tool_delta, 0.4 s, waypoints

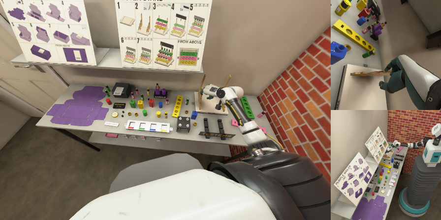R 285 599 537, 7 91 40, -80 -19 57, 20, tips 15 23 124, 15 72 126, 6 44 74, -10 41 66, -21 39 59. Base. Head -14 55. Camera 711, 0 82 57, 100 0 0

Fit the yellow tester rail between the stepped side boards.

R557564513523512557493t500507499i500491499m500500500r500499500l500500500 B500500500
